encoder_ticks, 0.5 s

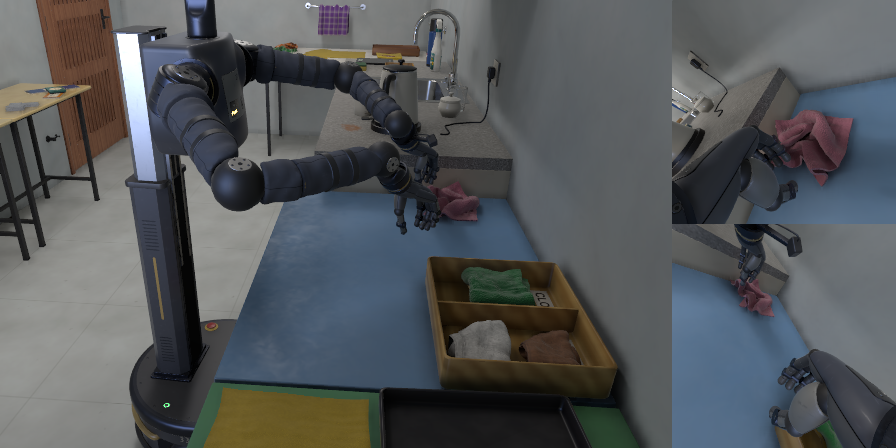R joints 63 51 -70 96 75 -50 -3, 587 -181 123, 5 5 -100, 71 70 7, 32, tips 15 23 124, 21 70 126, 4 70 125, -12 71 122, -27 73 110. L joints 80 25 -97 85 44 -94 113, 624 174 98, 4 5 -100, -64 -76 -7, 27, tips 15 -26 124, 21 -68 126, 4 -68 125, -13 -69 121, -27 -71 110. Torso joints 689. Base. Camera 558 -1333 670, -11 89 -43, 99 14 2
2764,2625,1254,3143,2901,1482,2019,32,15,23,124,21,70,126,4,70,125,-12,71,122,-27,73,110,2959,2337,942,3013,2547,981,3339,27,15,-26,124,21,-68,126,4,-68,125,-13,-69,121,-27,-71,110,689,0,0,2048

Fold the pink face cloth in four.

2764,2625,1254,3142,2900,1482,2019,32,15,24,124,21,70,126,4,70,125,-12,71,122,-28,73,110,2932,2302,953,2957,2554,953,3391,27,14,-26,124,21,-68,126,4,-68,125,-13,-69,121,-27,-71,109,689,0,0,2048
